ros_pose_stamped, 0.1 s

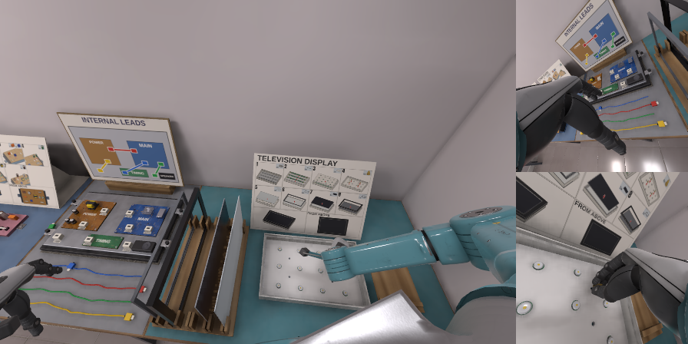R 293 -364 37, 0 0 -100, 53 -85 0, 2, tips 15 38 124, 23 52 125, 7 56 126. L 375 347 246, 0 0 -100, -100 0 0, 96, tips 15 12 123, 21 -106 124, 4 -106 125. Base. Head -20 45. Camera 96 -28 751, 67 -25 -70, -35 -94 0
right_pose: {position: {x: 0.2932, y: -0.3644, z: 0.0372}, orientation: {x: 0.962, y: 0.273, z: -0.001, w: 0.001}}
right_gripper: {position: 0.0016}
right_thumb: {thumb_x: 0.0154, thumb_y: 0.0375, thumb_z: 0.1242}
right_index: {index_x: 0.0234, index_y: 0.0524, index_z: 0.1253}
right_middle: {middle_x: 0.0065, middle_y: 0.0559, middle_z: 0.1263}
left_pose: {position: {x: 0.3748, y: 0.3470, z: 0.2461}, orientation: {x: 0.707, y: -0.707, z: 0.000, w: 0.000}}
left_gripper: {position: 0.0960}
left_thumb: {thumb_x: 0.0151, thumb_y: 0.0119, thumb_z: 0.1231}
left_index: {index_x: 0.0212, index_y: -0.1056, index_z: 0.1243}
left_middle: {middle_x: 0.0041, middle_y: -0.1062, middle_z: 0.1253}
base: {forward: 0.0000, left: 0.0000, turn_left: 0.000}
head: {pan: -0.352, tilt: 0.781}

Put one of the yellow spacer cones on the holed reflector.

right_pose: {position: {x: 0.2935, y: -0.3650, z: 0.0353}, orientation: {x: 0.962, y: 0.273, z: -0.001, w: 0.001}}
right_gripper: {position: 0.0000}
right_thumb: {thumb_x: 0.0155, thumb_y: 0.0410, thumb_z: 0.1231}
right_index: {index_x: 0.0227, index_y: 0.0507, index_z: 0.1244}
right_middle: {middle_x: 0.0063, middle_y: 0.0521, middle_z: 0.1244}
left_pose: {position: {x: 0.3749, y: 0.3469, z: 0.2463}, orientation: {x: 0.707, y: -0.707, z: 0.000, w: 0.000}}
base: {forward: -0.0002, left: 0.0000, turn_left: 0.000}
